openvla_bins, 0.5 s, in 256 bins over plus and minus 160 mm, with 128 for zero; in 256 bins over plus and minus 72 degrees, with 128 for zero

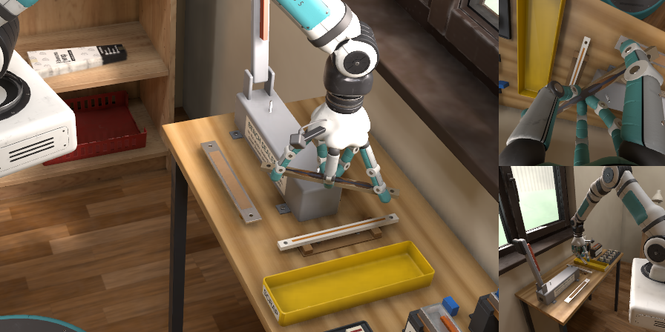R 139 15 1422, -8 77 64, 22 -61 76, 14, tips 0 -16 146, 89 -29 145, 8 12 146, -8 11 146, -97 -31 142. Base. Camera 1051, 7 -77 -63

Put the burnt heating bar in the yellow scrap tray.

150 200 79 132 84 92 0 128 128 128 128 128 128 128 128 128 127 128 128 128 128 128 128 128 128
